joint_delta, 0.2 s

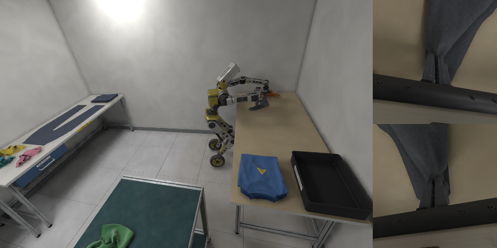R joints 97 13 -100 83 -83 83 -136, 461 -7 841, 0 0 -100, 43 -90 0, 3. L joints 96 15 -109 41 -74 81 -76, 620 178 843, 5 -1 -100, -98 19 -5, 4. Torso joints 300. Base. Camera -172 -1970 1913, -11 84 -54, 99 5 -13

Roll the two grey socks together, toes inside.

R495493497512495493518501 L494503497497504516493499 B500500500
